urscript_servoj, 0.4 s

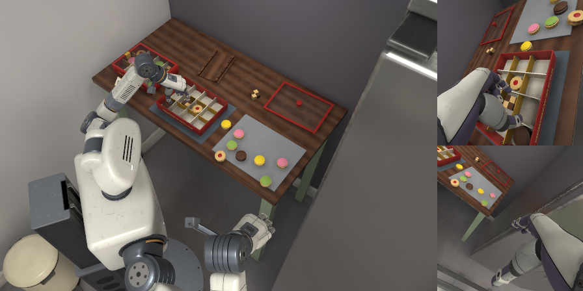R joints 113 75 -56 132 -64 93 -148, 320 -230 335, 0 0 -100, 82 57 0, 96, tips 15 -12 123, 21 106 124, 4 106 125, -13 107 122, -28 104 102. L joints -25 44 60 126 76 -95 -16, 323 486 81, 0 1 -100, -97 23 1, 31, tips 14 -15 125, 14 -78 126, 6 -44 70, -10 -41 62, -22 -41 56. Torso joints 641. Base. Camera 167 -507 1238, 17 52 -83, 94 -33 -1
servoj([1.9720, 1.3088, -0.9730, 2.3062, -1.1105, 1.6195, -2.5784]) # right
rq_move(0) # right
set_thumb([0.015, -0.012, 0.123]) # right
set_index([0.021, 0.106, 0.124]) # right
set_middle([0.004, 0.106, 0.125]) # right
set_ring([-0.013, 0.107, 0.122]) # right
set_little([-0.028, 0.104, 0.102]) # right
servoj([-0.4347, 0.7650, 1.0400, 2.1970, 1.3184, -1.6662, -0.2748]) # left
rq_move(173) # left
set_thumb([0.014, -0.015, 0.125]) # left
set_index([0.014, -0.078, 0.126]) # left
set_middle([0.006, -0.044, 0.070]) # left
set_ring([-0.010, -0.041, 0.062]) # left
set_little([-0.022, -0.041, 0.056]) # left
set_torso([0.641])
set_base([0.000, 0.000, 0.0000])

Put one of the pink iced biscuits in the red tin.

servoj([1.9714, 1.3098, -0.9733, 2.3058, -1.1105, 1.6188, -2.5796]) # right
servoj([-0.2797, 0.9249, 0.6717, 2.2576, 1.1960, -1.5332, 0.0296]) # left
rq_move(172) # left
set_thumb([0.014, -0.014, 0.125]) # left
set_index([0.014, -0.077, 0.126]) # left
set_middle([0.006, -0.044, 0.074]) # left
set_ring([-0.010, -0.041, 0.065]) # left
set_little([-0.021, -0.041, 0.058]) # left
set_base([0.000, 0.000, -0.0001])
